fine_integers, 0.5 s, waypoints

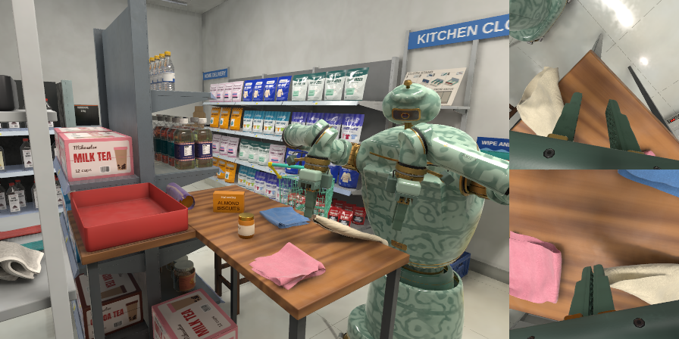R 620 -19 93, 13 -1 -99, -91 -39 -12, 2. L 479 153 92, 2 -12 -99, 84 53 -5, 32. Base. Camera 1204 545 374, -57 -80 -20, -82 58 2
61980,-1926,9269,-25564,16945,-1776,174,47914,15289,9196,14728,26870,-1516,3157,0,0,0

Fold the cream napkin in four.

66941,-4514,8116,-25538,16942,-1846,0,48702,10349,8945,13199,28061,-836,3157,-1,23,1
